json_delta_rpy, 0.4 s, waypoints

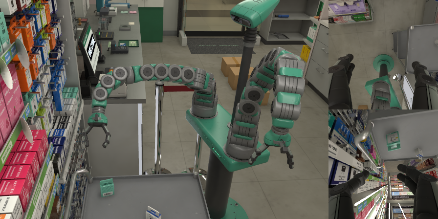R 806 110 1029, 27 72 -64, -93 36 0, 63, tips 0 -40 146, 12 39 147, -12 39 147. L 229 614 1161, 0 0 -100, 91 -41 0, 126, tips 0 75 145, 12 -74 147, -12 -74 147. Camera 974 1316 1953, -33 -79 -52, -93 37 3

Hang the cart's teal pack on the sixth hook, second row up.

{"right": {"position": {"x": -15.3, "y": 73.2, "z": -104.1}, "rotation": {"roll": 5.0, "pitch": -2.0, "yaw": 18.1}, "thumb": {"thumb_x": 0.0, "thumb_y": 0.2, "thumb_z": 0.0}, "index": {"index_x": 0.0, "index_y": 0.3, "index_z": 0.0}, "middle": {"middle_x": 0.0, "middle_y": -0.4, "middle_z": 0.0}}, "left": {"position": {"x": 0.2, "y": -0.1, "z": 0.0}}}
